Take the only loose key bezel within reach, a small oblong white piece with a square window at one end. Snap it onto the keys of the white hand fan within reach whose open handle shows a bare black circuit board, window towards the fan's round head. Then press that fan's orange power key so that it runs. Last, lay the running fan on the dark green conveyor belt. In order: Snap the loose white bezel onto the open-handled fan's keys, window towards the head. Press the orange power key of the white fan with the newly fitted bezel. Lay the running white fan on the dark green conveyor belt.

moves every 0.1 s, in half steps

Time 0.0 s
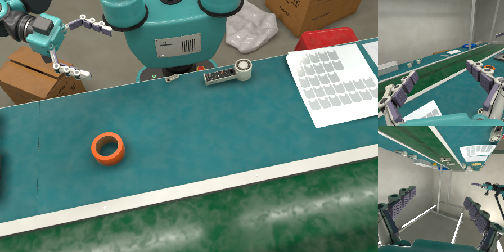C559 R443648390594521472531488594116e427586488 L586649441467507406406489533116e527585513

R500498503 L500498503
R500502503 L500502503
R500516503e499518498 L500516503e503518500
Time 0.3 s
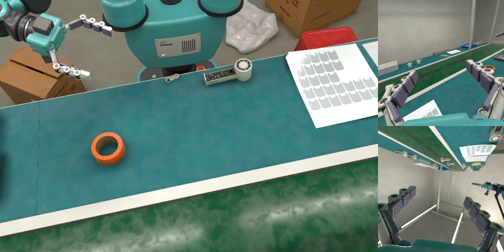C559 R443648390594521472531488594116e427586488 L586649441467507406406489533116e527585513

R498536501e498536497 L498536501e503536500
R498552501e498552497 L498552501e504552499
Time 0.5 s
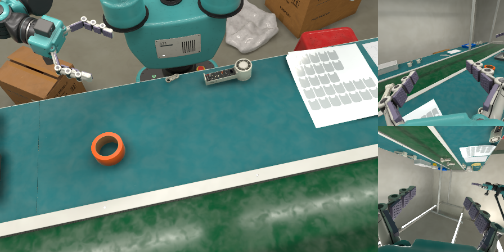C559 R443650390594521472531488594116e427588487 L586651441467507406406489533116e528587513

R498558501e498556494 L498558501e507556499
R500554503e498556497 L500554503e504556499
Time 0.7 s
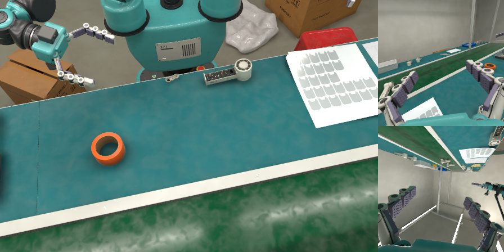C559 R443656390594521472531487594116e426593487 L586657441467507406406489533116e528592513

R500542503e502554503 L500544503e493554501
R500524503e504538505 Le491538502
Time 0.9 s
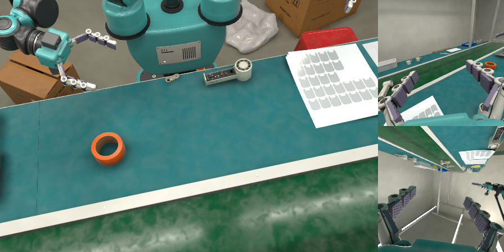C559 R443661390594521472531487594116e426597487 L586661441467507406406489533116e528596513

hold
hold
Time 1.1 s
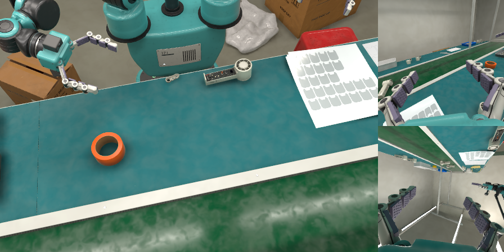C559 R443662390594521472531487594116e427600488 L586663441467507406406489533116e527599513

hold
hold
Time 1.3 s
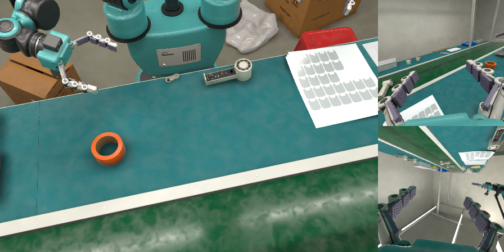C559 R443662390594521472531488594116e427600488 L586663441467507406406489533116e527599513

hold
hold
R504506512496498508460
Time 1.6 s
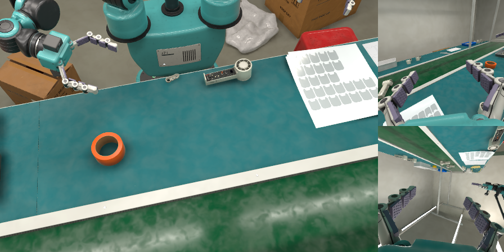C559 R443662390594521472531488594116e427600488 L586663441467507406406489533116e527599513

R512518524494496518460
R525536544490494536460
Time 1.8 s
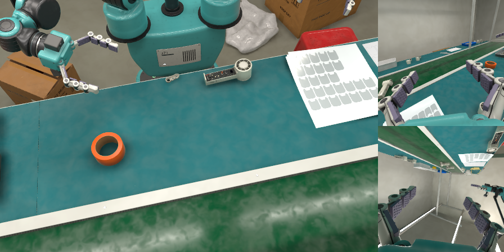C559 R444663391593524473530490595113e428600489 L586663441467507406406489533116e527599513

R536552561486490550460
R547568578483484565460
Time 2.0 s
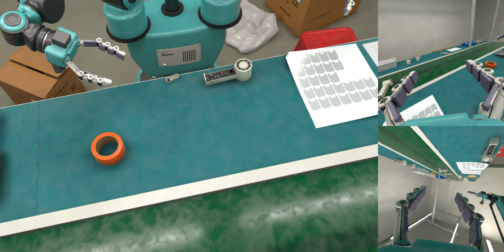C559 R447667395590535474529497596075e431599495 L586663441467507406406489533116e527599513

R553580591482478573461
R555586597481474579500
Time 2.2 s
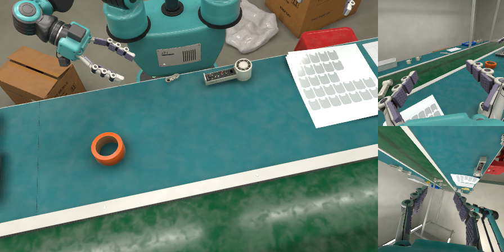C559 R451674402583551476523507597061e436599505 L586663441467507406406489533116e527599513

R556588601484468579500
R553588601487464580500
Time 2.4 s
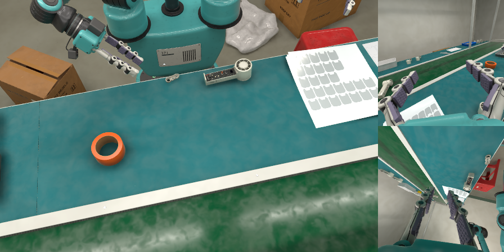C559 R456681411571567480512517598036e439601517 L587663441467507406406489533116e527599513

R551586602491460579500
R550586601494458576500
